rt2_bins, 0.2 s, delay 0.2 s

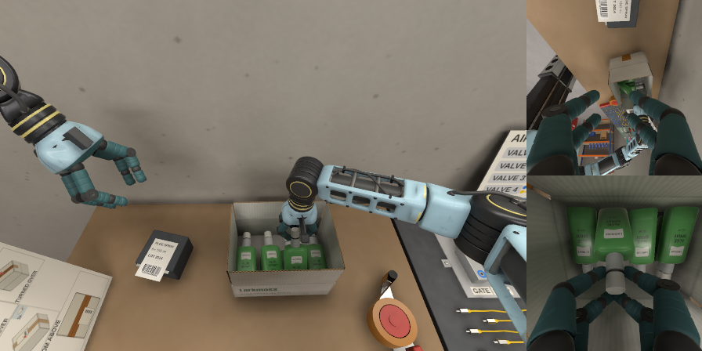R 446 -86 167, -1 0 -100, -4 100 0, 18, tips 19 -16 130, 19 18 130, -19 4 130, -19 -5 130. L 396 253 417, -13 -48 -87, 97 -25 0, 38, tips 19 27 131, 19 -27 132, -19 -27 131, -19 27 131. Base. Head 0 49. Camera 132 1 757, 66 0 -75, 0 -100 0

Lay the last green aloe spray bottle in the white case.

0 135 128 118 129 111 128 250 128 128 128 128 128 128 128 128 128 128 128 128 128 128 128 128 128 128 168 128 128 128 128 128 128 128 128 128 128 128 128 128 128 128 128 128
